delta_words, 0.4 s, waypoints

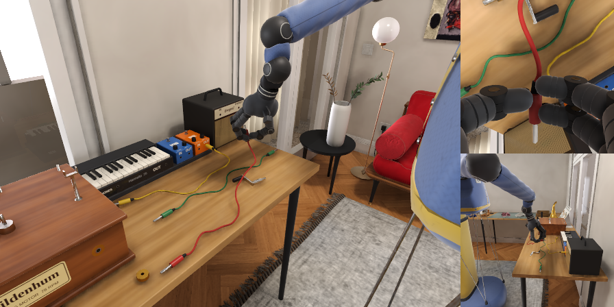R 58 435 918, -28 92 27, -95 -23 -19, 3, tips 0 -16 159, 15 7 161, -15 12 160. Base. Camera 1355, 0 48 88, 100 0 0

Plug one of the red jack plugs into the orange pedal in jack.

R left 67 down 35 away 20 tipaway 4 ccw 20 tipright 15 close 3t500517488i500484490m500485492 B500500500
